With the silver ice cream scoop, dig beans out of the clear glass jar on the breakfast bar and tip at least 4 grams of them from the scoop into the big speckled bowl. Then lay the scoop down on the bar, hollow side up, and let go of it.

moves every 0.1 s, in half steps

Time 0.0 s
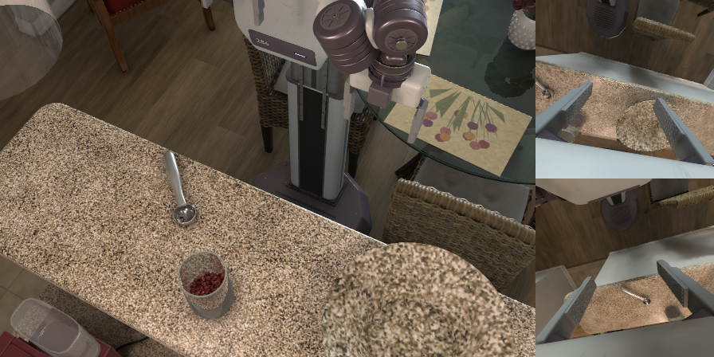C558 R473698464500600500588500453104e433655508 L538701396500600500588500453104e519660453

R500500504 L500498504
R500494504 L500492504
R500480504e498484496 L500480504e498486496
R500462504e498466496 L500464504e498468496
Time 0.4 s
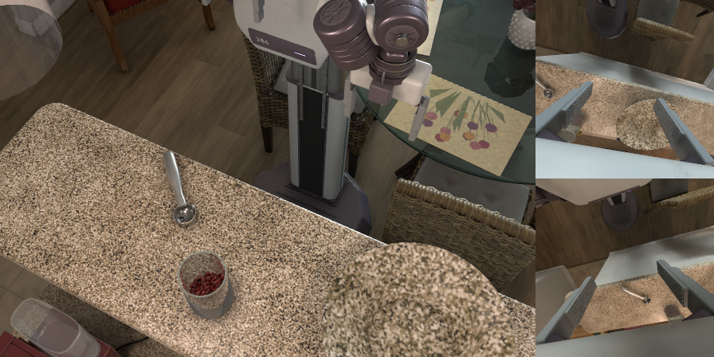C558 R473695464500600500588500453104e433654508 L538698396500600500588500453104e519659454

R500452504e498458496 L500452506e498458496
R500456506e498460496 L500454506e498460496
R500464504e500460494 L500462504e498462492
R498480504e500476492 L500480502e500478492
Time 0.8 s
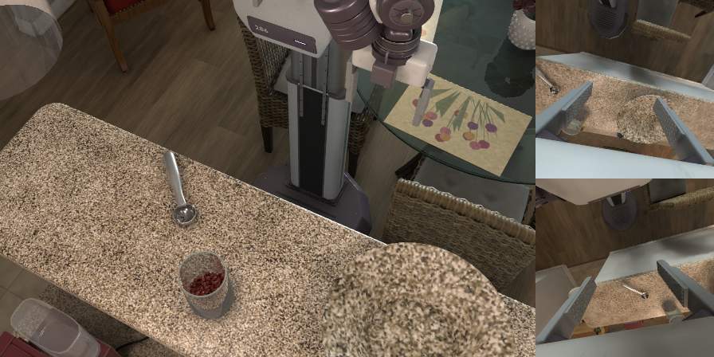C558 R474686464500600500588500453104e433644508 L538689396500600500588500453104e519649454

hold
hold
R500498502
hold
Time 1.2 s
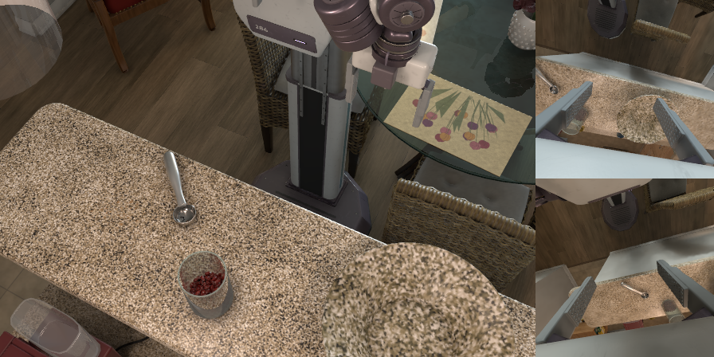C558 R473686464500600500588500453104e433643508 L538689396500600500588500453104e519648453

L500498508500500500460
R500494516498500498500 L516506512502500500460
R496486526498502494500 L538516519504500500460
R495482532500504492500 L565526531510500498460e520500484
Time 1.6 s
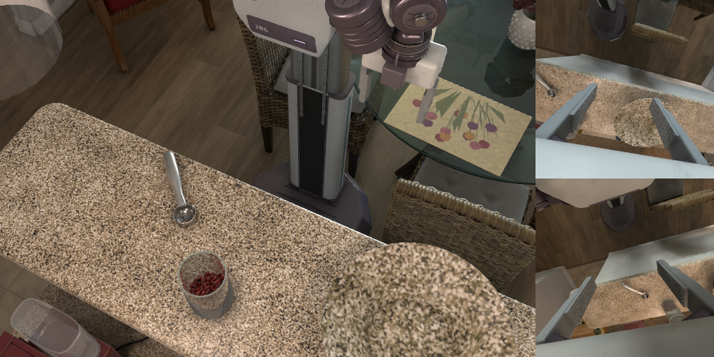C558 R473684467503600500588497452104e432643510 L543692398500600503588501453083e521647453

R495482534500502492500 L585534541516500496460e507514468
R495484534500502490500 L595536552520500496500e507518464
R495484534500502490500 L595534558524500494500e520508474
R495484534500502492500 L587526572530500491500e518502486
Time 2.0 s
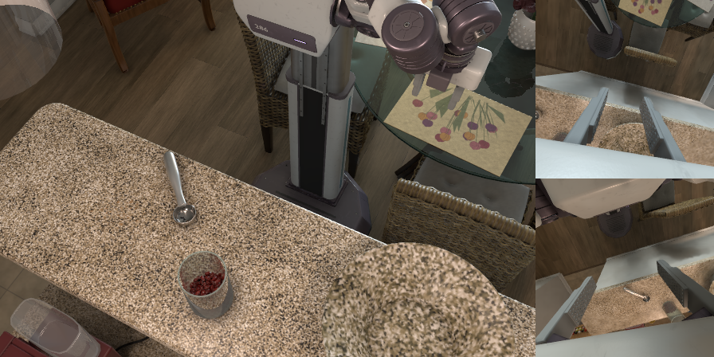C558 R472681474510600500587491451104e426643516 L564700409503598519588506454048e525649448

R495484536498502492500 L577514585534502489500e500504496
R493484538498502492500 L562502593536500487500e474512496
R493484540498500492500 L544492593536500485500e450526487
R493486538498500490500 L531486587536498483500e434540475
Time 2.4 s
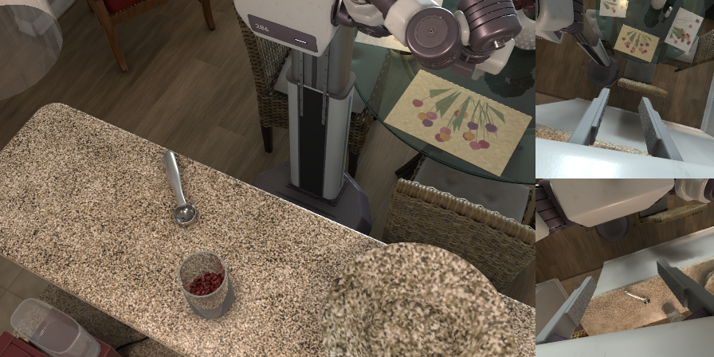C558 R471677481516599498586485451104e421643523 L577700428512589544589510456048e521651447

R493488534500502490500 L525482578536498483500
R496492522500500494500 L521480568536498483500
R500496508500500498500 L517478562536498483500
L507474554536496483500
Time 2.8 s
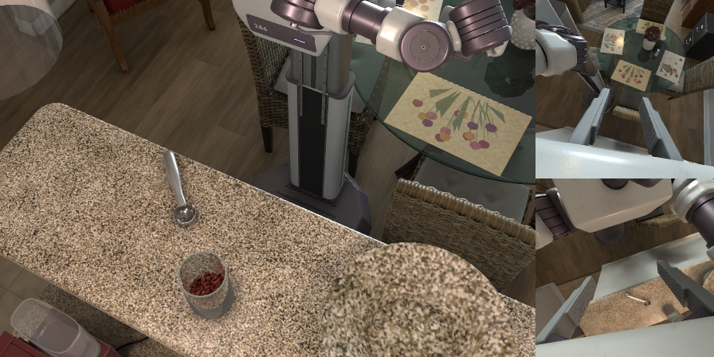C558 R470676485520598498585482450104e418643527 L580696442520572566591510461048e509664438

L495470544536494485500
L473464542538492487500
L449456545538490487500
L429456549534486489500
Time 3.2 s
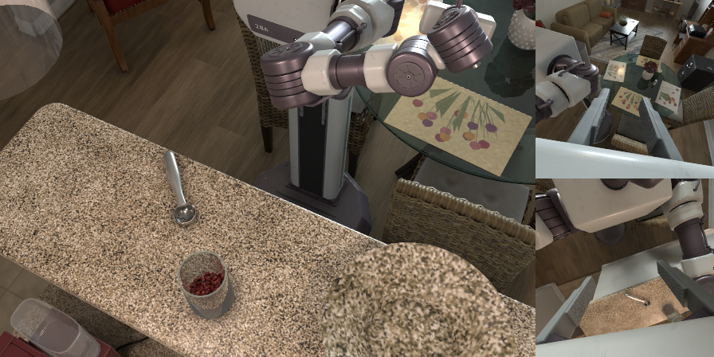C558 R471676484519598498585482450104e418643527 L573688451521550584595510470048e501694422

L415460553530484491500
L409470550524484492500
L407486542516482494500
L405496534512480496500
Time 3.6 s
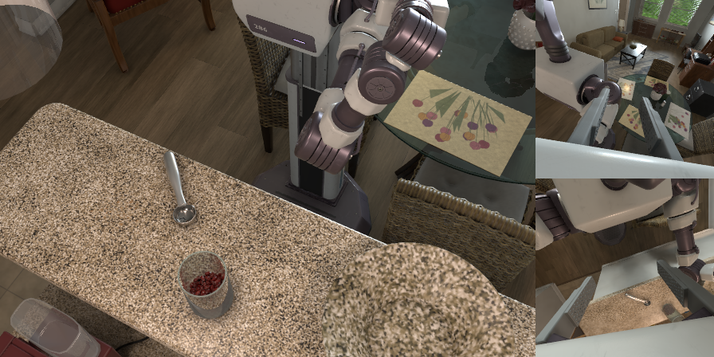C558 R470676485520598498585482450104e418643527 L552683461513536592598509483048e517729409

L412504520510480496500
L416506509508480496500
L416508505504482496500
L422510503502484498500
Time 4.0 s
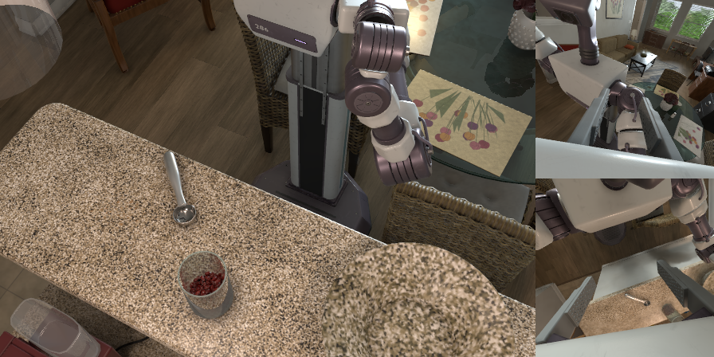C558 R471676484519598498585482450104e418643527 L535685463503532595600506495048e553735404

R496500506 L426510501502484498500
L428510501500484496500e614410522
L432516499496484496500e598398530
L438522497494486500500e571396533
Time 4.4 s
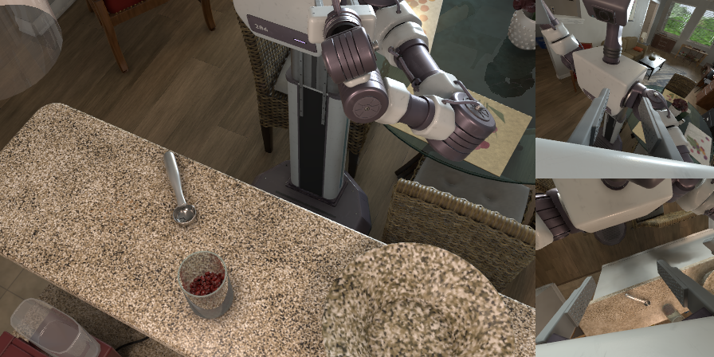C558 R471676485519598498585482450104e418643527 L520688462495533594600503504048e576717407

L440524497492486500500e551396535
L438528495490484498500e537394539
L434534491486484500500e523392542
L432538489484484500500e505392542
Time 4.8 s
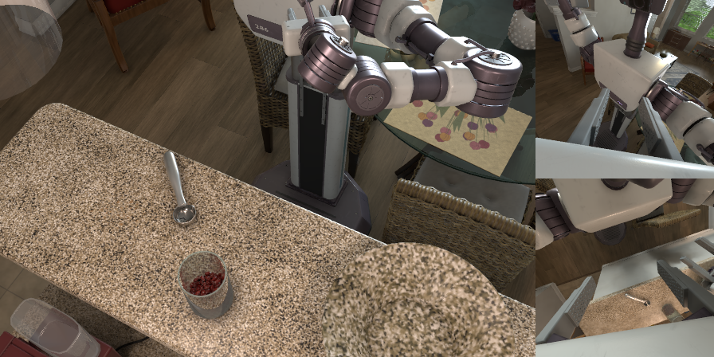C558 R471676485519598498585482450104e418644527 L506696460487539591599503513048e584696415

L424546487480484498500e483394540
L412556480474484498500
L404564472470484497500
R498500504 L403566466468484495500
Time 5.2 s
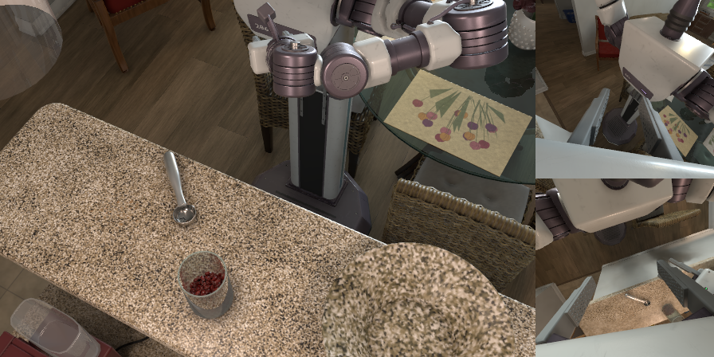C558 R471676485519598498585482450104e418643527 L488709455480554582597503522048e575674422

L407566460466486493500e409428530
L409566456462488491500e402446524
L413566454462490491500e396460520
L415566455462492491500e392470518
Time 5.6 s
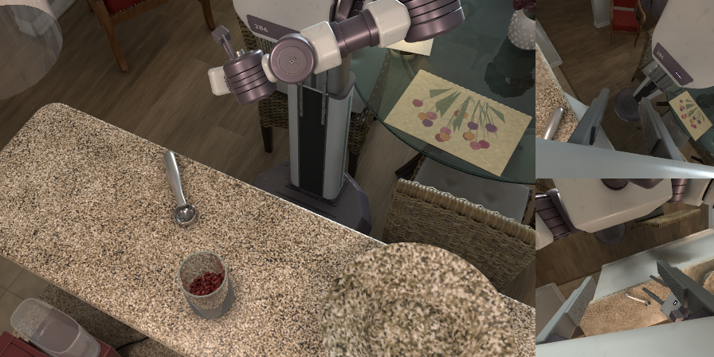C558 R470676485519598498585482450104e418644527 L469724445478574564596503528048e555662427

L415566453460492491500e388480520
L415564453460492491500e388486524
L415564453460492491500e386496526
L417564451460494491500e383504530
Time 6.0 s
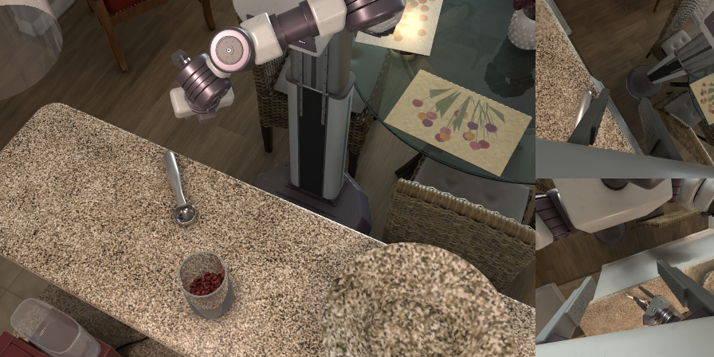C558 R470676485519598498585482450104e418643527 L451739434482590541595505532048e532660431

L419562449460494491500e383514534
L421560447460494491500e383524536
L433550455464494491500e399530530
L453534467472496494500e424530523
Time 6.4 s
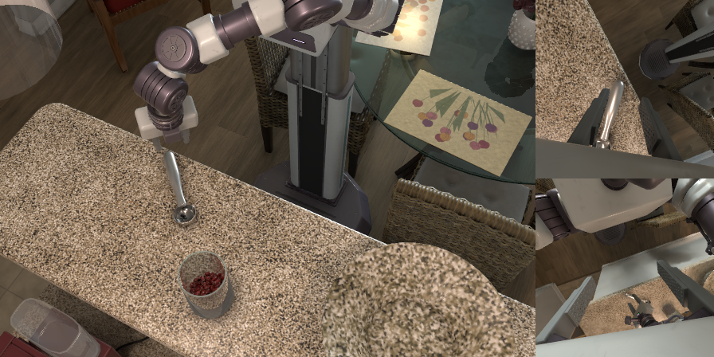C558 R470676485520598498585482450104e418643527 L435751423488598516594506534048e509664438

L472518482482498498500e454522515
L490504494e478512508
Le492504502
hold
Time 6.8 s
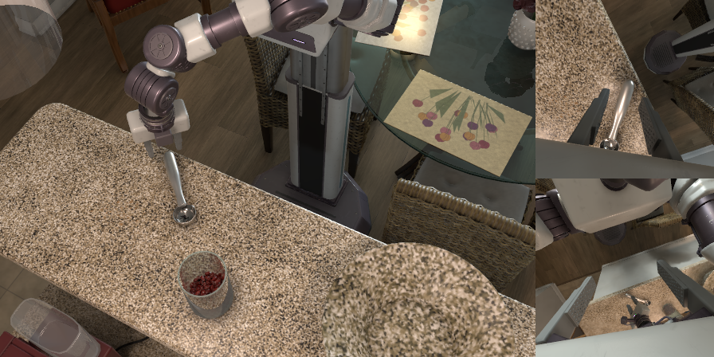C558 R470676485520598498585482450104e418643527 L433753422489599511594507534048e503666440

hold
hold
hold
R502498504 L502500504
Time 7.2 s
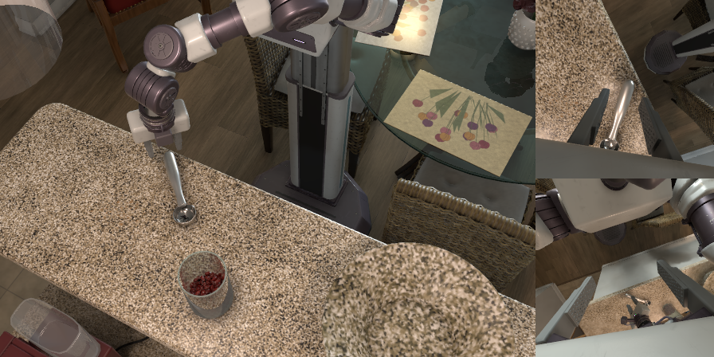C558 R470676485520598498585482450104e418643527 L433753422488599511594507534048e503666440

hold
hold
hold
L504498502
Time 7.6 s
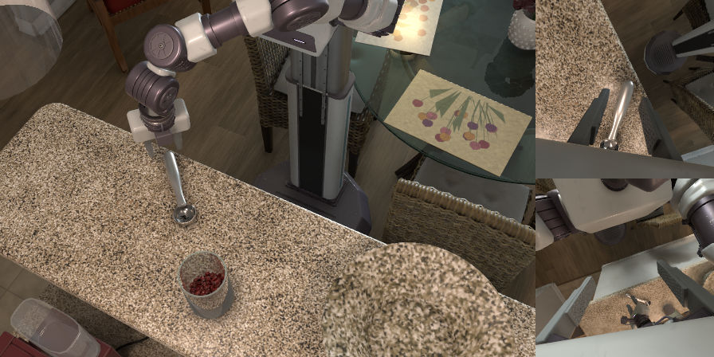C558 R470676485520598498585482450104e418643528 L433753422488599511594507534048e503666440

L504500500498500498500
L510514488494500494500e482516500
L514528478492502490500e472526498
L516540472492504486500e464532499
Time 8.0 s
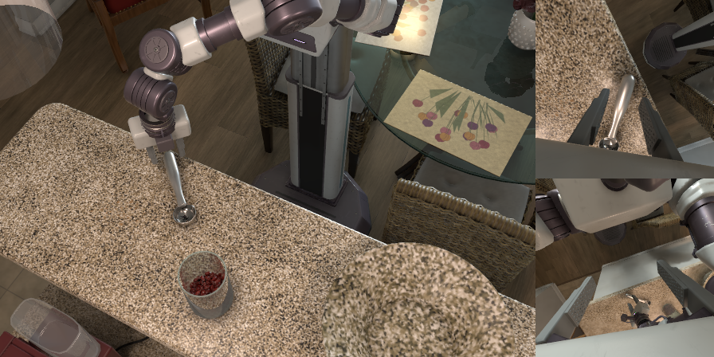C558 R470676485520598498585482450104e418644528 L435757418494600507595503532048e501669440

L516544474490504488500e464534497
L512544486494502492500e476536490
L508536496498500498487e486532484
L506524500498500500500e492522488
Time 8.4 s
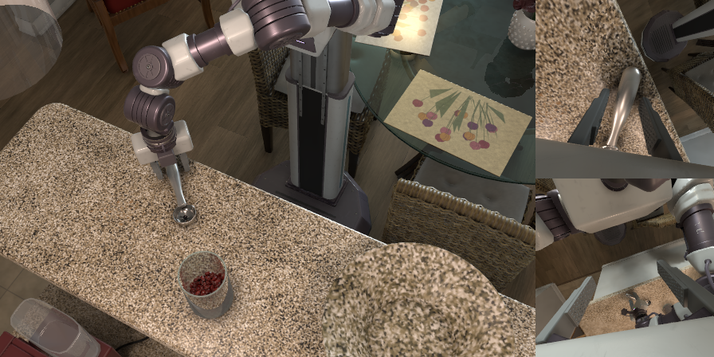C558 R470676485520598498585482450104e418643528 L436766415499600504595500531045e496675438

L506516502
L504506502
hold
L502498502500500500465
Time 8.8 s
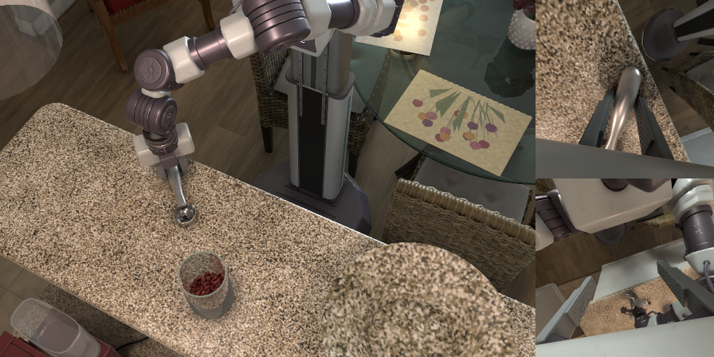C558 R470676485520598498585482450104e418643528 L436767415499600503595500531034e496676437

hold
hold
hold
hold
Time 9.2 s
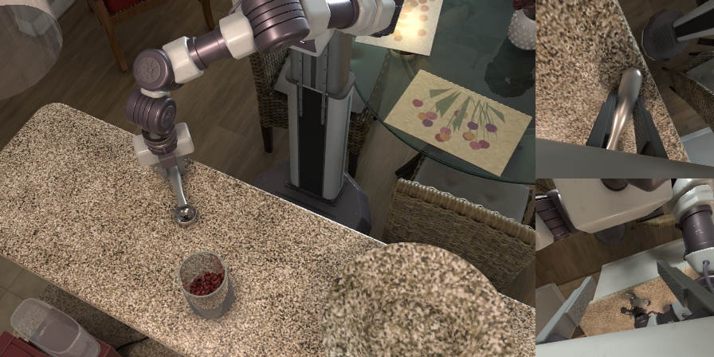C558 R470676485520598498585482450104e418643528 L436767415499600503595500531026e496676437

hold
hold
hold
hold
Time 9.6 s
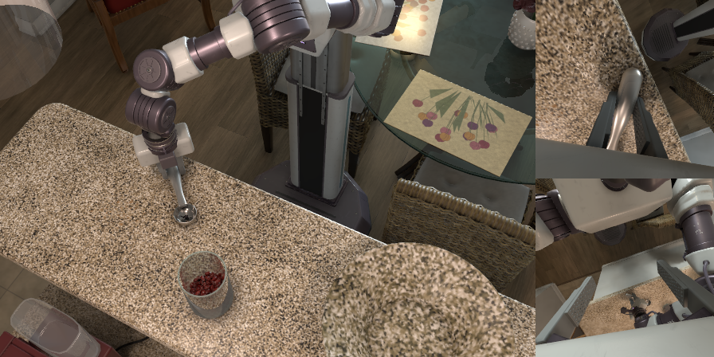C558 R470676485520598498585482450104e418643528 L436767415499600503595500531026e496676437

hold
L508498500
hold
hold
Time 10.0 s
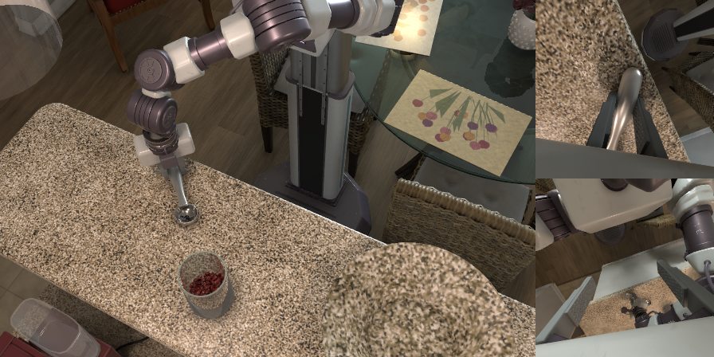C558 R470676485520598498585482450104e418643528 L436767415499600503595500531026e496676437

hold
L500478494504496506500
L496456486508492514500
L496436476512486520500
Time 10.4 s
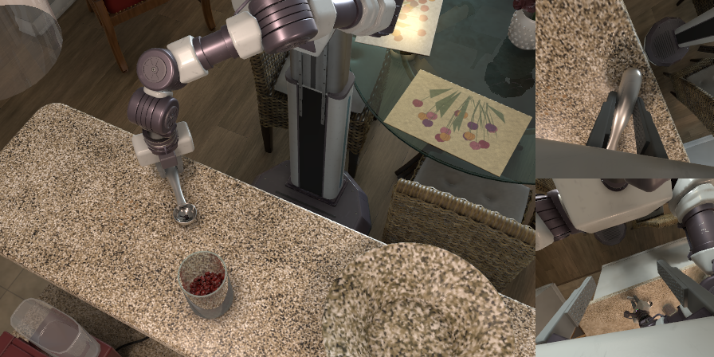C558 R470676485520598498585482450104e418643528 L435761413493599507593505535026e499675435

L499424468516484526500
L499420464518484528500
L501422462518484528500
L503424460518484526500
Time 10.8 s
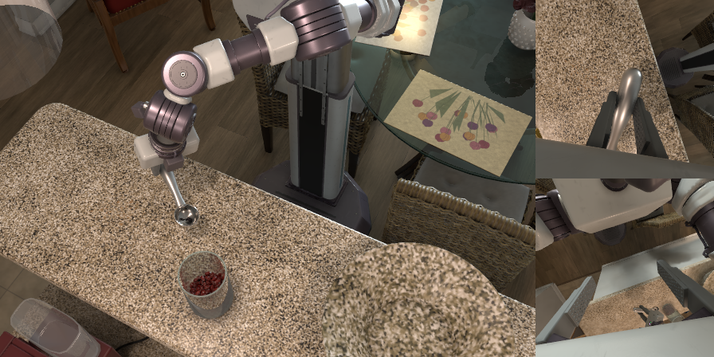C558 R471676485520598498585482450104e418643528 L435745405471594518586518548026e512672428

L503424460520484526500
L505426460518484528500
L507426458518484528500
L509424454518484528500
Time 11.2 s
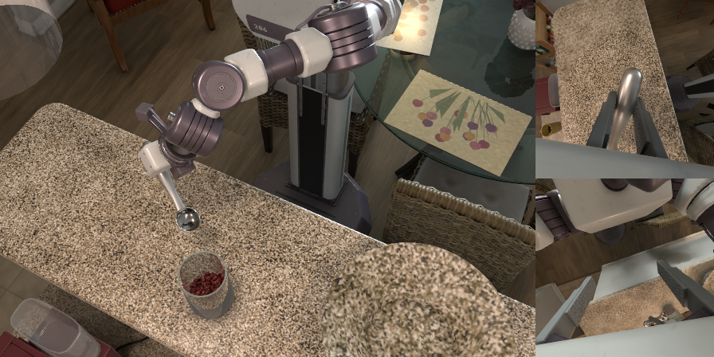C558 R470676485520598498585482450104e418643528 L435728395450583525575526561026e523674422

L513424452518484528500
L513426454518484528500
L513426452518484528500
L515428450520484528500
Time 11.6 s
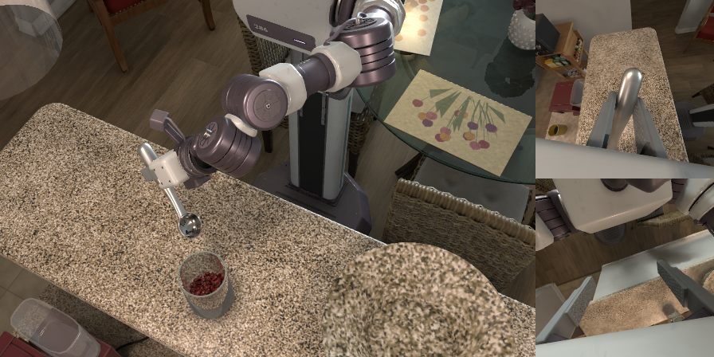C558 R471676485519598498585482450104e418643528 L438712383431566528560532573026e531677418

L517432452518484528500
L519436448518484528500
L519440448520486528500
L519454448520486526500e486536484
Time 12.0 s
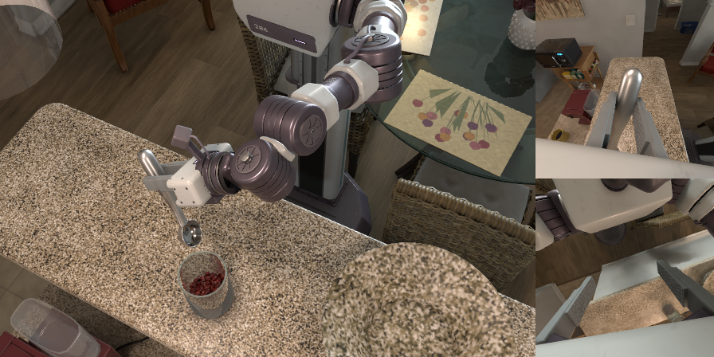C558 R471676485519598498585482450104e418643528 L442699371416546528545531584026e535682414

L521466444520486526500e484542484
L519484444522486526500e484550480
L519498448522488524500
L517514458518492520500
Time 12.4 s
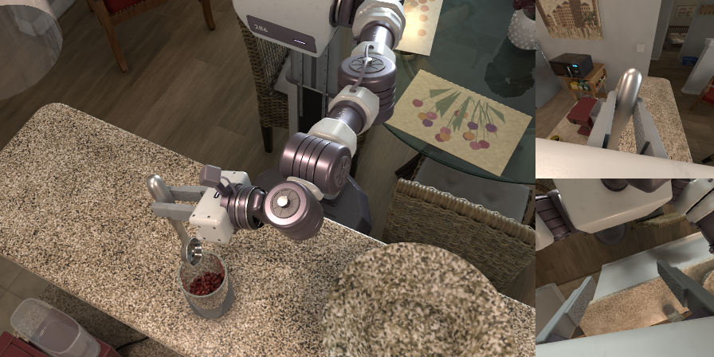C558 R471676485520598498585482450104e418644528 L446697358407526525531524592026e533692410

L512522474514494514500
L506516492
hold
L500498512500500500500
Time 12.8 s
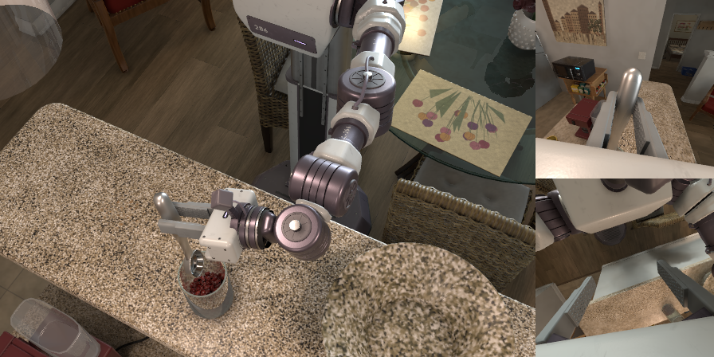C558 R471676485519598498585482450104e418643528 L447700355405520525529521594026e533697408

hold
hold
hold
hold
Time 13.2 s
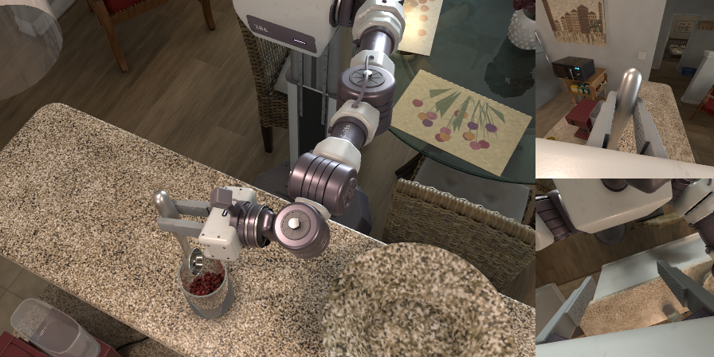C558 R471676485519598498585482450104e418643528 L447700355405520525529520594026e533697408

L500500508
L498500512
hold
hold
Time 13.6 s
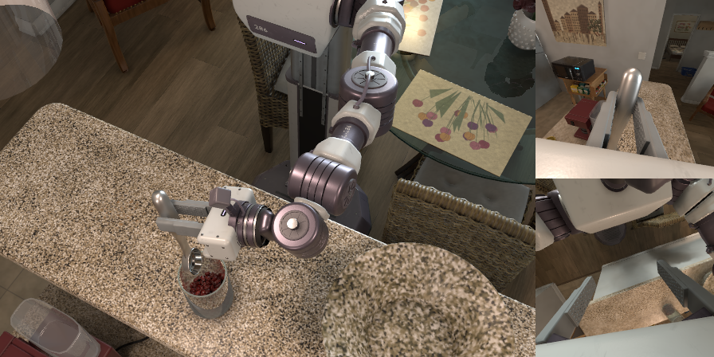C558 R471676485519598498585482450104e418643528 L446700356405520525529521594026e533697408

hold
hold
L502514504502500502500
L506534500506500504500
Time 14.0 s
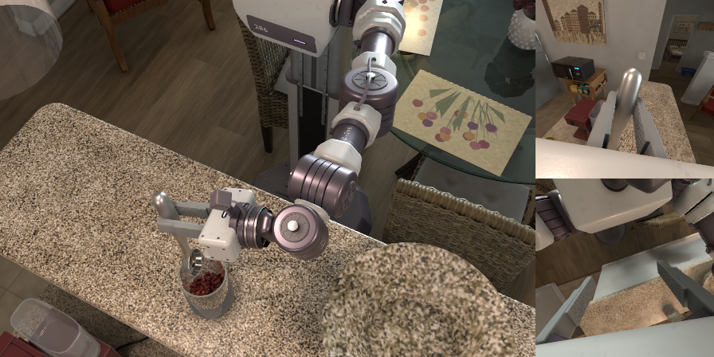C558 R471676485519598498585482450104e418643528 L446702355405519525529520594026e534698408

L510552494512500508500
L512560490514500508500e492552490
L512562488516498508500e484552494
L508556490514498506500e482550494
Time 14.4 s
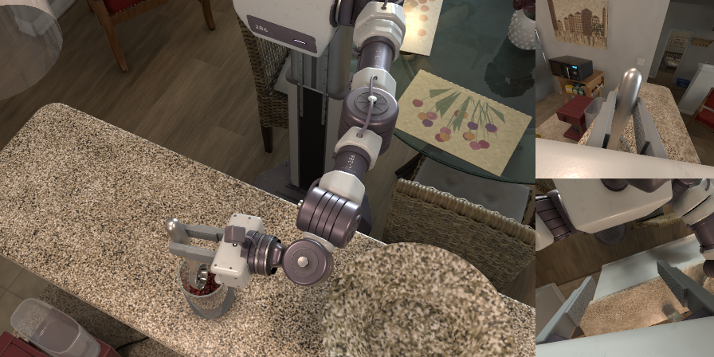C558 R471676485519598498585482450104e418643528 L449715352404510526527511596026e534708405

L506542496510498504500e488538498
L504528500508496502500e488526496
L504518502506496502500e486518500
L502514504504498502500e488518500
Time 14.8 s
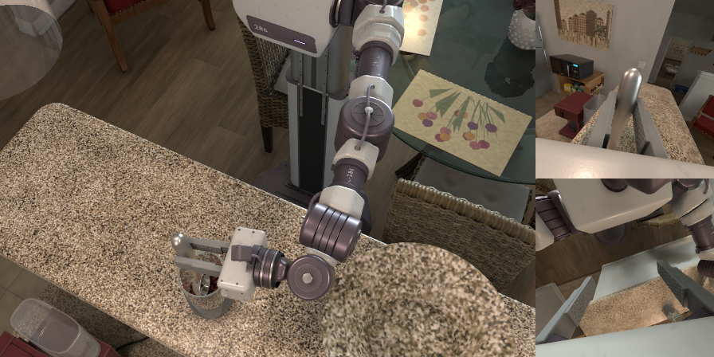C558 R471676485519598498585482450104e418643528 L449721350403507524525506597026e533714405

L502512502504498502500
R500500502 L502510502504498500500
L502506502504498500500
L502506504
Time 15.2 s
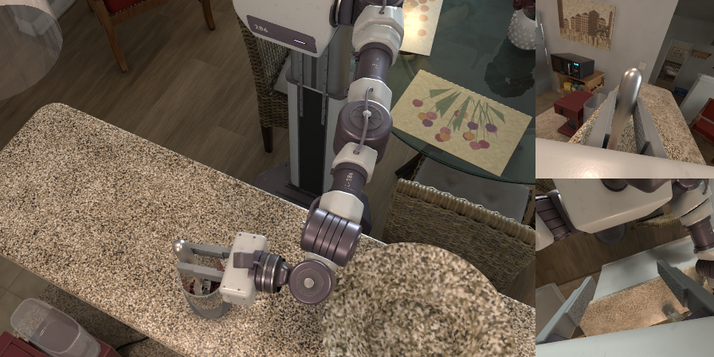C558 R471676485519598498585482450104e418643528 L450724348403506523524503597026e533716405

L502506504502498502500
L500506504504498500500
L500506504504498500500
L500506506502498500500
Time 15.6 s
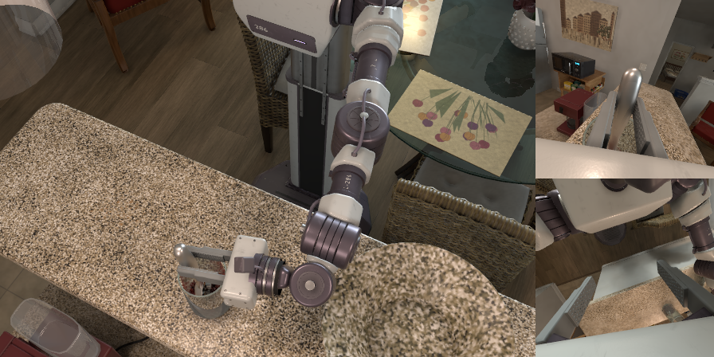C558 R471676485519598498585482450104e418643528 L449726347403505522522501597026e532717405

L502506504504496500500
L502506502
L502506502502498500500
L500506504502498500500
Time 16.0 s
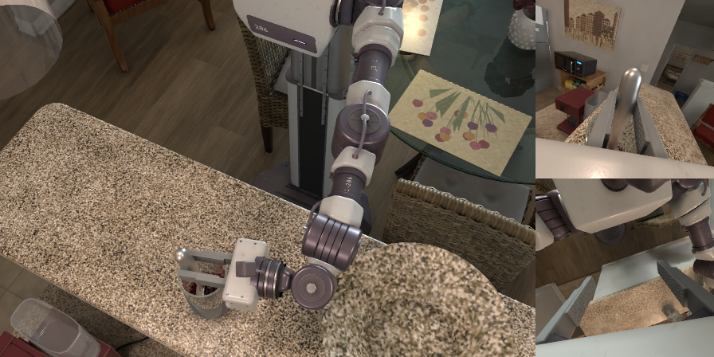C558 R471676485519598498585482450104e418643528 L450727346402505521521499598026e532718405

L500506504504498498500
L500504504502498496500
L500502506500498494500
L502500506500498494500
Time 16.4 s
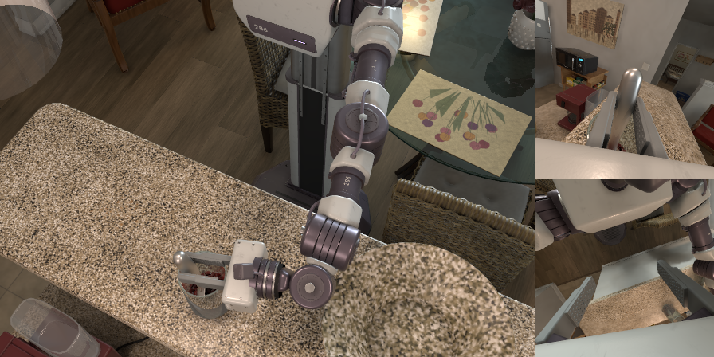C558 R471676485519598498585482450104e418643528 L449728346402508519519497598026e531718405

hold
L504498508498500496500
L504500508498500494500
L504500508498500494500
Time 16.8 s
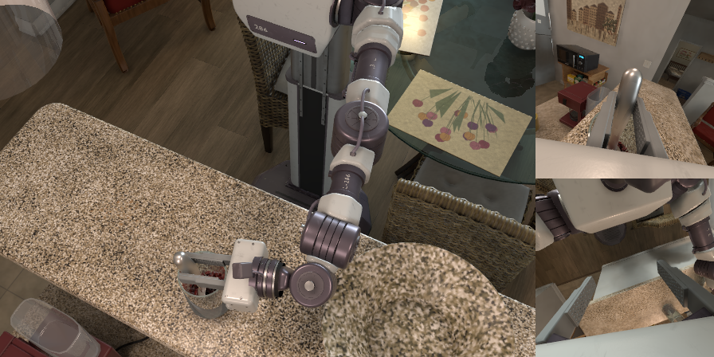C558 R471676485519598498585482450104e418643528 L450728345402511519519497598026e531717405

L504500508498500494500
L502500510498500494500
hold
L504500508498500494500
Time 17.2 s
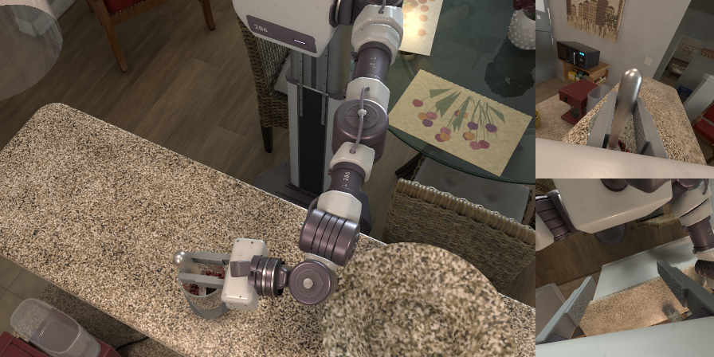C558 R471676485519598498585482450104e418643528 L450729346403514519519497598026e532716405

L504500508
L502500510498500494500
L502502510498500494500
L502500508498500492500
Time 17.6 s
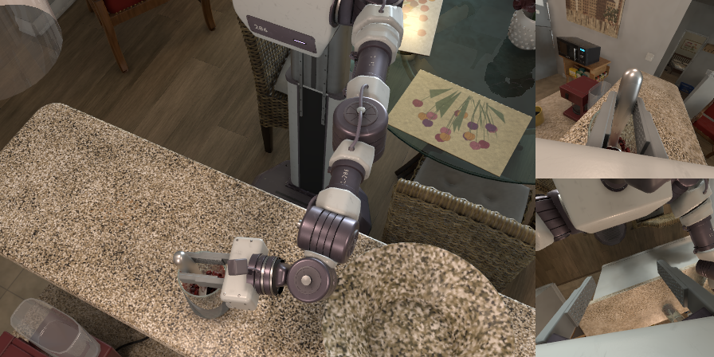C558 R471676485519598498585482450104e418643528 L450729346404519519519497598026e531714405

L500500508498500492500
L500500510498498492500
L500500510498498492500
L502500508498500490500
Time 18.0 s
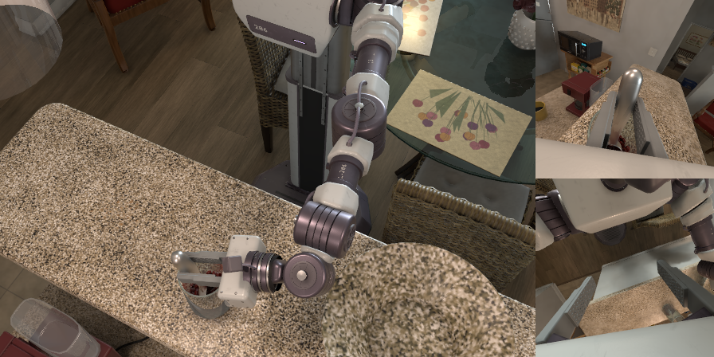C558 R471676485519598498585482450104e418643528 L449730346405524518518497598026e531712405

L500500510496500490500
L498500510496500490500
L498500512496500490500
L498500512496500492500
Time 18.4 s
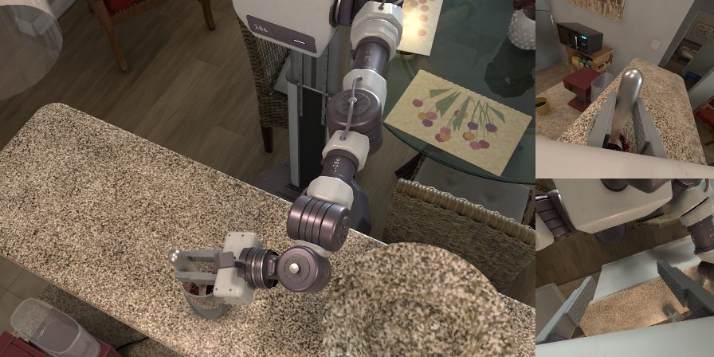C558 R471676485519598498585482450104e418643528 L448730346407532518518499598026e529710406

L498498510496500492500
L498498510498500490500
L498498510496500490500
L498498512496498492500
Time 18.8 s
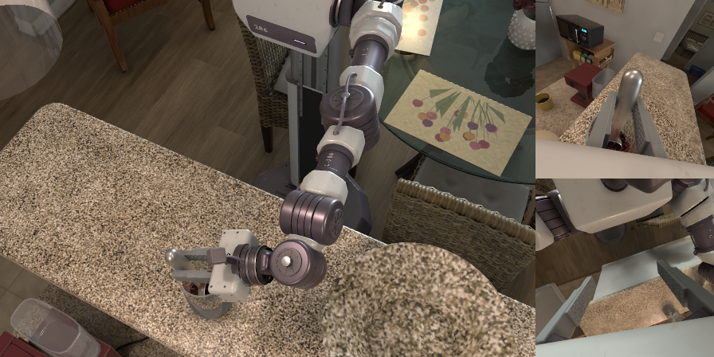C558 R471676485519598498585482450104e418643528 L447730347409538517518500598026e527708407

L496498512496498490500
L498498512496500490500
L498500512496500492500
L500500510498500496500
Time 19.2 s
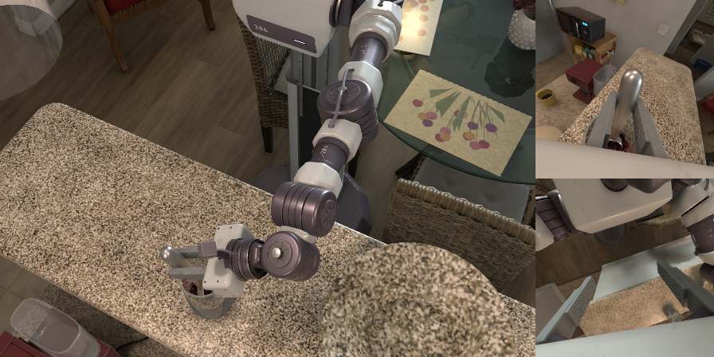C558 R471676485519598498585482450104e418643528 L446730347411544515518501598026e526705408

L502498508
hold
hold
hold
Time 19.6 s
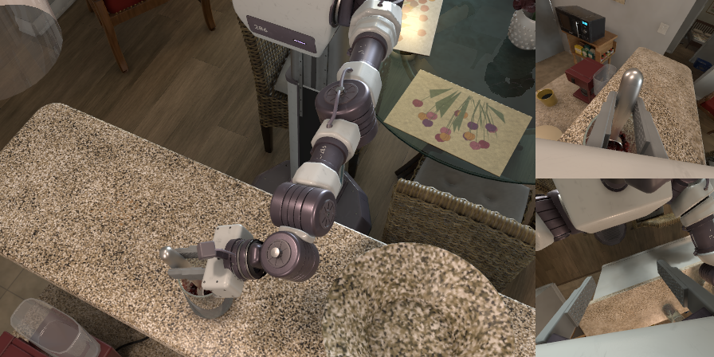C558 R471676485519598498585482450104e418643528 L446730347412544516518501598026e525705408

hold
hold
L504496512
hold
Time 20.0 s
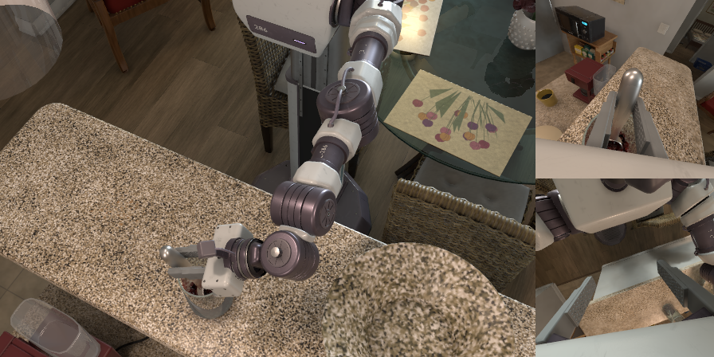C558 R470676485520598498585482450104e418643528 L446730348411544516518501598026e526705408

hold
hold
hold
L504498508500500498500
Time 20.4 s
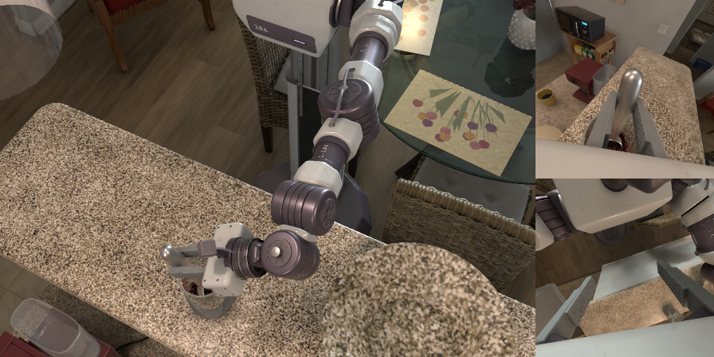C558 R471676485519598498585482450104e418643528 L446730348412544516518501598026e526705408

hold
hold
hold
hold
